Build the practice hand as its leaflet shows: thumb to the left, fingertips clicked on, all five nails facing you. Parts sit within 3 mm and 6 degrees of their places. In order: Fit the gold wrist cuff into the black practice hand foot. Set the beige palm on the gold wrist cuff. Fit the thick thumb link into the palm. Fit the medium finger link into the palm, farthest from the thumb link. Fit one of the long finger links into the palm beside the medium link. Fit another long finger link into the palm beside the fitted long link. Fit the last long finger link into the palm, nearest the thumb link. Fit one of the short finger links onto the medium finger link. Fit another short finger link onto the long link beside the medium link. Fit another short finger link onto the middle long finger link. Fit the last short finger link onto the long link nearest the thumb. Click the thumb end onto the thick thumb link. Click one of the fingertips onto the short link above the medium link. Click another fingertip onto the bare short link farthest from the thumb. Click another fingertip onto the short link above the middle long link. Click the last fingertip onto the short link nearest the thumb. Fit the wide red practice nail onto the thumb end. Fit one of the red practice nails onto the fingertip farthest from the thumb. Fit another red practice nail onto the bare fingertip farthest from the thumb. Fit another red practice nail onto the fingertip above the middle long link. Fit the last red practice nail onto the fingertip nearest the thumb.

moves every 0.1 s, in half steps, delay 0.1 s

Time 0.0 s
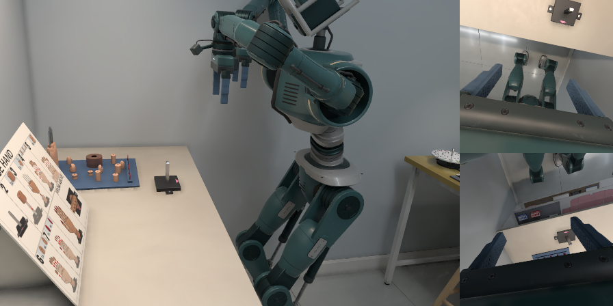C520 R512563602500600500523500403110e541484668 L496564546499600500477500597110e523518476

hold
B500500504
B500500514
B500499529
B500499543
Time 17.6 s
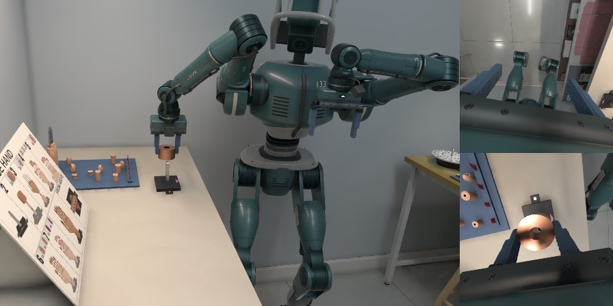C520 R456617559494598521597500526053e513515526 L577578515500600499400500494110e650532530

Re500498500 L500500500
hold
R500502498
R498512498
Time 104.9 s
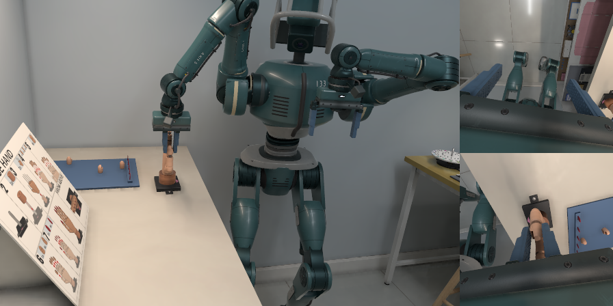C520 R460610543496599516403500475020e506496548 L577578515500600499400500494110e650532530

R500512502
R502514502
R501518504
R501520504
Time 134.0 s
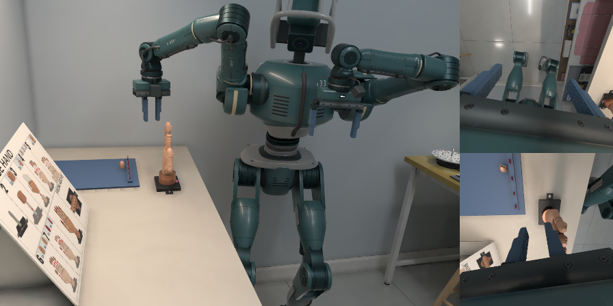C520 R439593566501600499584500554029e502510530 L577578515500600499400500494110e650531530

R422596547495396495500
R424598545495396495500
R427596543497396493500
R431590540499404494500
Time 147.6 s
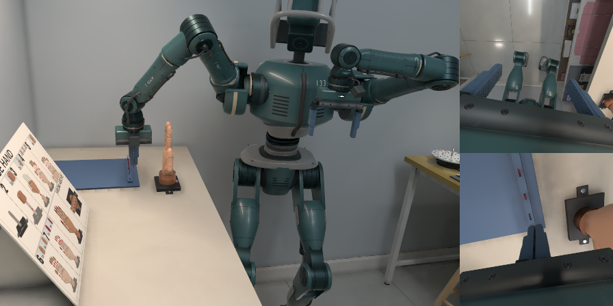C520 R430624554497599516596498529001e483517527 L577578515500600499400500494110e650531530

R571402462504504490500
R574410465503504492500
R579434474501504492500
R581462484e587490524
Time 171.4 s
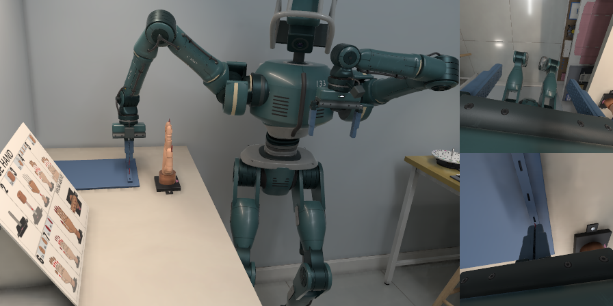C520 R420631578503599488596500529001e450517555 L577578515500600499400500494110e650532530

R556388466503502492500
R560386465503500492500
R562386465501500492500e625462463
R562386465501502492500e626470473
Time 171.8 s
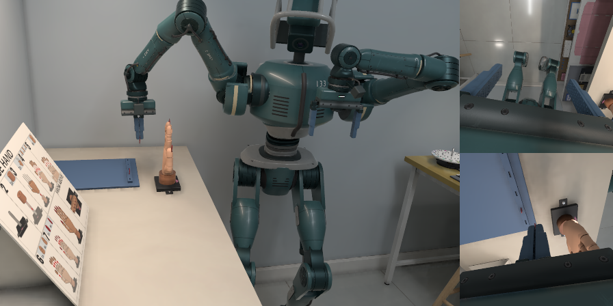C520 R431607571507599490596496529001e472507543 L577578515500600499400500494110e650532530

R564388463501502492500e625480479
R567398462501500492500e620490484
R571424460501500494500e611502489
R571452458e602512492
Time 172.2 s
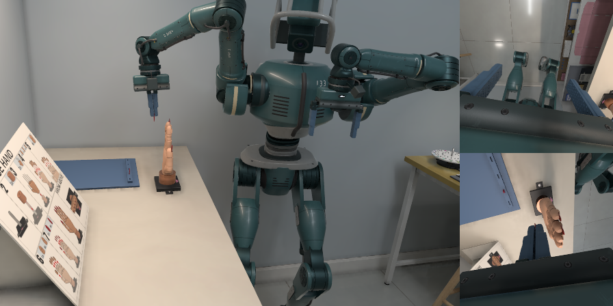C520 R445585563511599491596492528001e499502539 L577578515500600499400500494110e650532530

R565478461501500496500e584516493
R551496470
R529504484
R509502495
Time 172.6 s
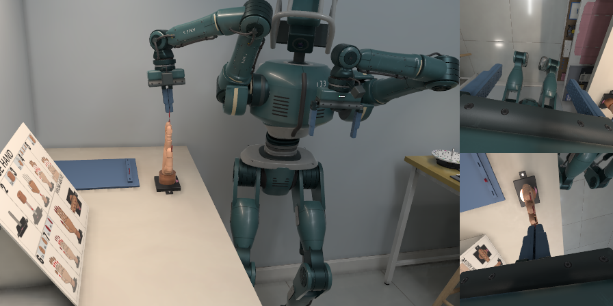C520 R457581556513599491596490528001e518505537 L577578515500600499400500494110e650532530

hold
hold
hold
R500504500
R500508500
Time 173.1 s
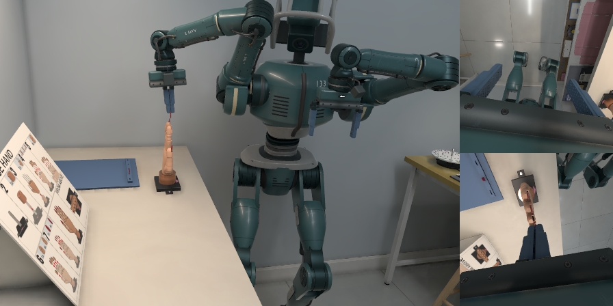C520 R458581556513599491596490528001e519506537 L577578515500600499400500494110e650532530

R502512500
R502512500
R500512500
R500510500
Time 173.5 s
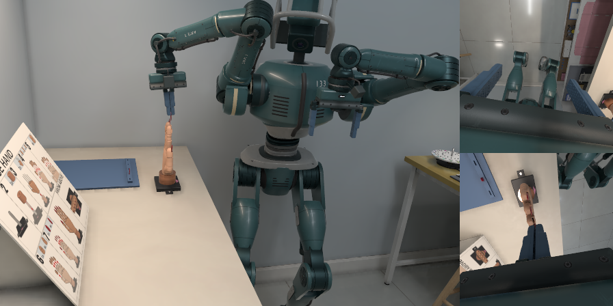C520 R458583556513599491596490528001e518506536 L577578515500600499400500494110e650532530

R498510500
R496510499500500502500
R496512499
R500510500
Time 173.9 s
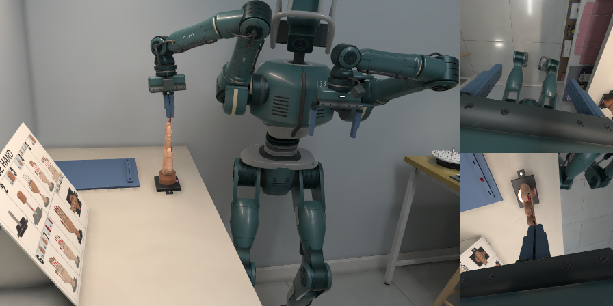C520 R457585556513599491596490528001e517507535 L577578515500600499400500494110e650532530

R500510500
R502510500
R502512500
R500510500
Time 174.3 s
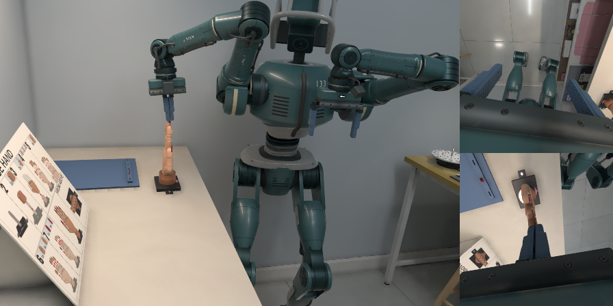C520 R457588556512599491596491528001e516507535 L577578515500600499400500494110e650532530

R500506500
R500500500
hold
hold
hold
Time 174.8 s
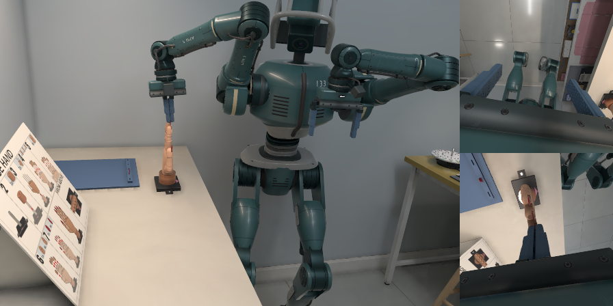C520 R457588556512599491596491528001e516507534 L577578515500600499400500494110e650532530

hold
hold
R500500500500500500511
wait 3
R500498500500500500504
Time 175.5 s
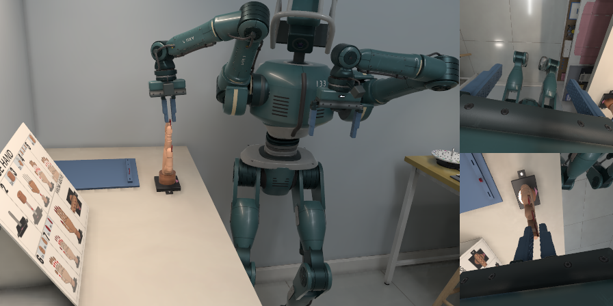C520 R457589556512599491596491528012e516507534 L577578515500600499400500494110e650532530

R496480501
R487462504
R464468513
R440490521
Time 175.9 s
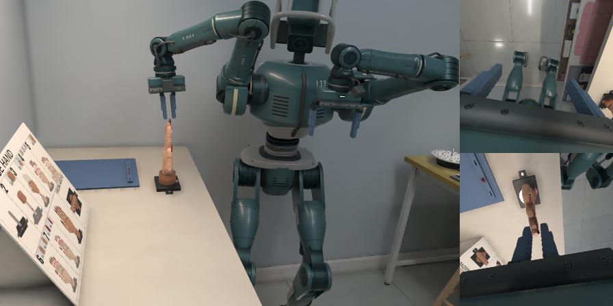C520 R456584556512599491596491528016e516507535 L577578515500600499400500494110e650532530

R423532525500500502500e402488505
R419570526499498504500e386496507
R428598523497498506500
R436614520497498508500
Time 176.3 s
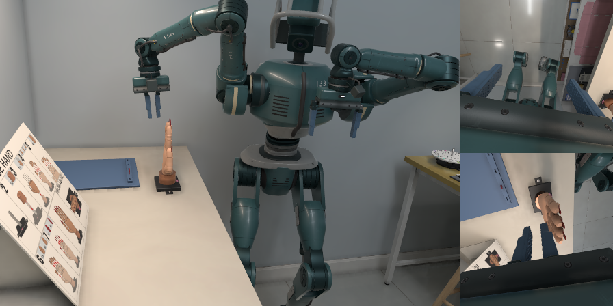C520 R442590561511599491596492528016e497504536 L577578515500600499400500494110e650532530

R440620519497498508500
R442620519499498508500
R447614518499500508500e392538532
R453604517499500508500e403540538
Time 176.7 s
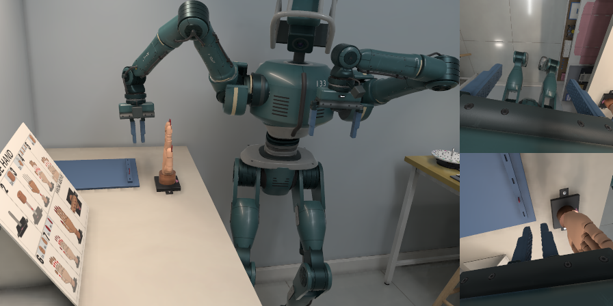C520 R429614565508599489595496530016e472511539 L577578515500600499400500494110e650532530

R468580511e431534530
R483554505499500504500e457526518
R494526499
R500510500
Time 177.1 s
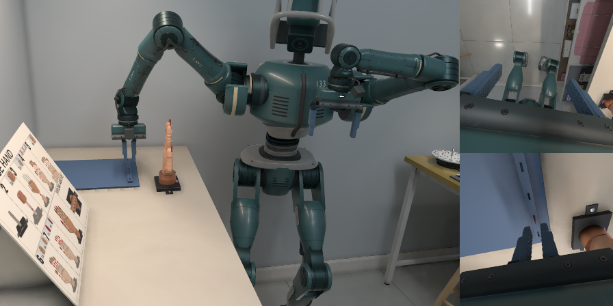C520 R422632568505599488595499530016e456518545 L577578515500600499400500494110e650532530

R500502500500500502500
hold
hold
R500512500
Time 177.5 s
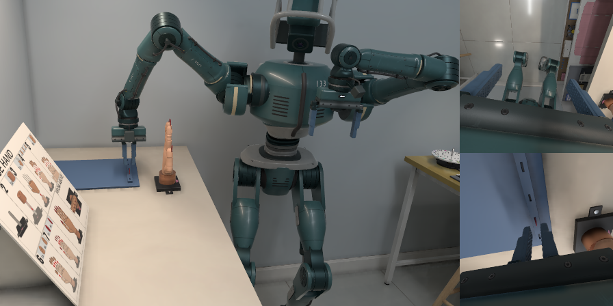C520 R421633568503599488595500530016e455519545 L577578515500600499400500494110e650532530

R502524500
R502528500
R500524500
R500514498
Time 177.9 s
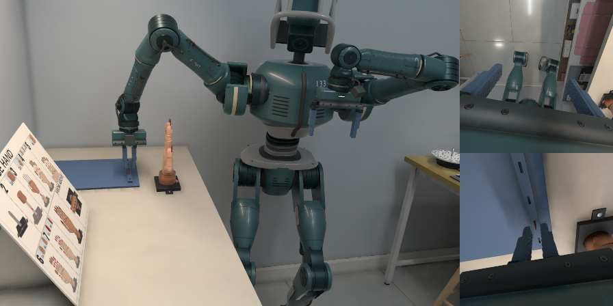C520 R422637568503599488596500530016e453521547 L577578515500600499400500494110e650532530

hold
R500500500
R500500500500500500484
hold
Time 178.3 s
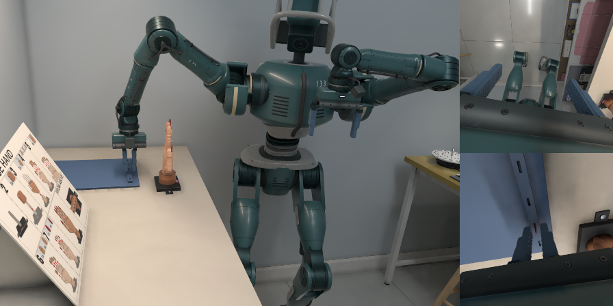C520 R422639568503599488596500530016e452521547 L577578515500600499400500494110e650532530

hold
hold
hold
hold
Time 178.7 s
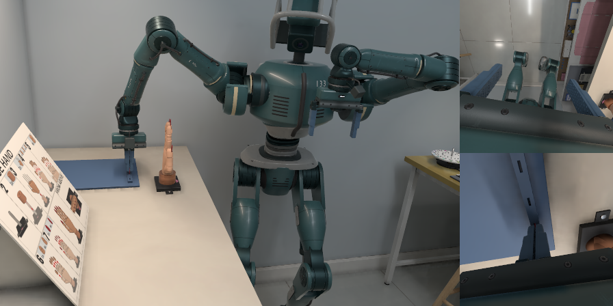C520 R422639568503599488596501530001e451521547 L577578515500600499400500494110e650532530

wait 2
R502474500
R506446499
R522416489500500498500
R540398480501500494500
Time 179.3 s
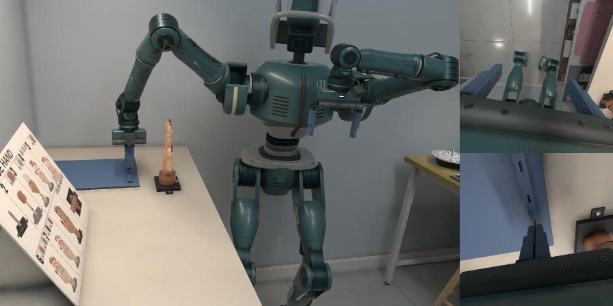C520 R422634568503599488595501530001e455519545 L577578515500600499400500494110e650532530

R550388475503502492500
R557386474503502492500
R557388474501502492500e618464480
R557388472501502492500e617470490
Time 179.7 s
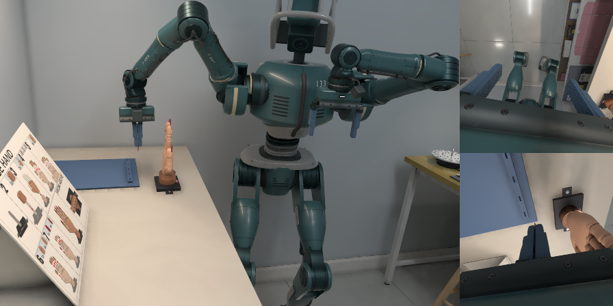C520 R432611563507599489596497529001e478509537 L577578515500600499400500494110e650532530

R559390473501502492500e616480496
R563398471503500492500e611488499
R570426468501500494500
R572456467501500496500
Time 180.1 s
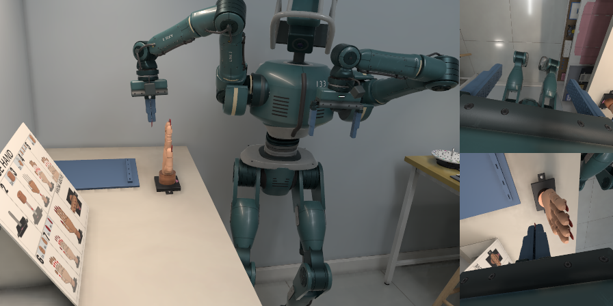C520 R444588557511599490596492528001e503504536 L577578515500600499400500494110e650532530

R563484469
R550498475
R528502486
hold
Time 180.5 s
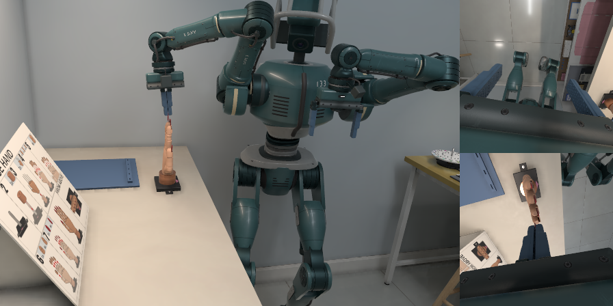C520 R457582551512599490596491528001e520507536 L577578515500600499400500494110e650532530

hold
hold
R500500500
hold
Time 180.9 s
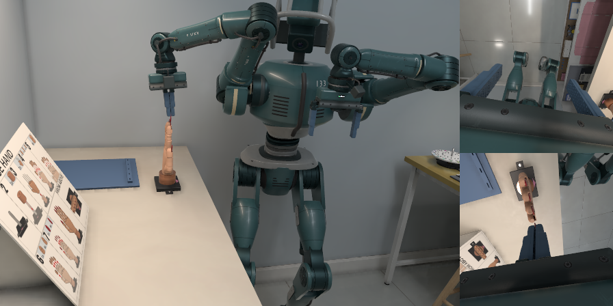C520 R459582550513599490595490528001e522507536 L577578515500600499400500494110e650532530

R502504500
R502510500
R502512500
R502512500
R502512500
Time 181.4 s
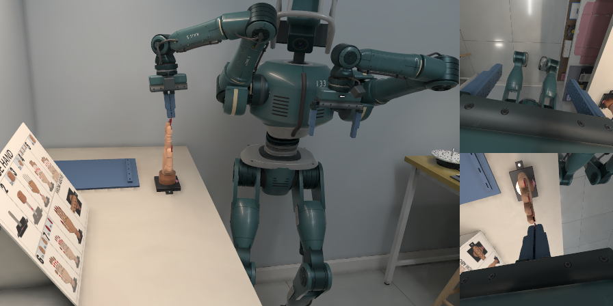C520 R459584550513599490595490528001e521508535 L577578515500600499400500494110e650532530

R502512500e495496503
R500510500e493496503
R496510499
R496510499
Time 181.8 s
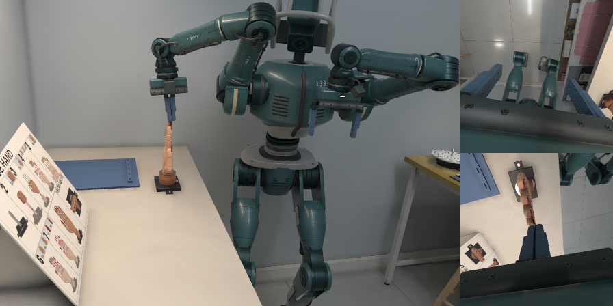C520 R459586550513599490595490528001e521507535 L577578515500600499400500494110e650532530

R498512500
R502512502
R502510502
R500510500
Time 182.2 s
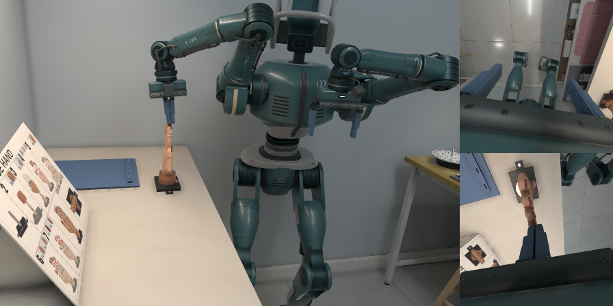C520 R459588550513599490596490528001e519508534 L577578515500600499400500494110e650532530

R500510500
hold
R500500500
hold
